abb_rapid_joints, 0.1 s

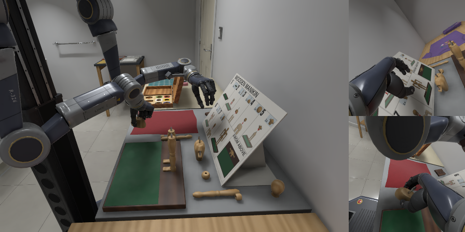R joints 22 9 -77 97 34 -69 -21, 233 126 109, -23 5 -97, 19 98 0, 29, tips 16 25 124, 24 69 125, 6 69 126, -9 41 58, -21 40 52. L joints -9 17 44 83 60 -89 -84, 511 178 187, 35 -46 -82, -49 65 -58, 43, tips 15 -18 124, 24 -75 126, 6 -76 125, -10 -40 66, -21 -39 60. Torso joints 717. Base. Camera 541 -524 491, -20 87 -46, 98 21 -3
T_ROB_R: MoveAbsJ [22.3,8.5,-77.1,97.1,34.3,-69.1,-21.2], vmax, fine, tool0;
T_ROB_R: g_MoveTo 28.8;
T_ROB_R: Set_thumb [15.6,25.4,124.0];
T_ROB_R: Set_index [23.5,69.5,124.8];
T_ROB_R: Set_middle [6.4,68.9,125.6];
T_ROB_R: Set_ring [-9.5,40.5,57.7];
T_ROB_R: Set_little [-21.2,40.2,52.2];
T_ROB_L: MoveAbsJ [-9.0,17.0,43.5,82.6,60.4,-89.0,-84.4], vmax, fine, tool0;
T_ROB_L: g_MoveTo 42.5;
T_ROB_L: Set_thumb [15.1,-17.8,124.4];
T_ROB_L: Set_index [23.9,-75.0,125.7];
T_ROB_L: Set_middle [6.3,-75.6,125.3];
T_ROB_L: Set_ring [-9.7,-40.5,65.6];
T_ROB_L: Set_little [-21.1,-39.3,59.6];
Set_torso [717.2];
Set_base [0.0,0.0,0.0];

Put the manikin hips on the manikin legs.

T_ROB_R: MoveAbsJ [26.7,4.5,-74.9,106.5,26.8,-75.1,-12.9], vmax, fine, tool0;
T_ROB_R: g_MoveTo 13.8;
T_ROB_R: Set_thumb [16.5,38.9,120.4];
T_ROB_R: Set_index [22.8,64.2,124.2];
T_ROB_R: Set_middle [6.1,61.1,122.9];
T_ROB_R: Set_ring [-10.4,41.3,56.9];
T_ROB_R: Set_little [-20.9,40.2,52.1];
T_ROB_L: MoveAbsJ [-9.0,17.1,43.5,82.5,60.3,-88.9,-84.4], vmax, fine, tool0;
T_ROB_L: Set_thumb [15.2,-17.6,124.4];
T_ROB_L: Set_middle [6.2,-75.9,125.2];
T_ROB_L: Set_ring [-9.8,-40.5,65.7];
T_ROB_L: Set_little [-20.8,-39.3,59.6];
Set_base [0.0,-0.1,0.0];
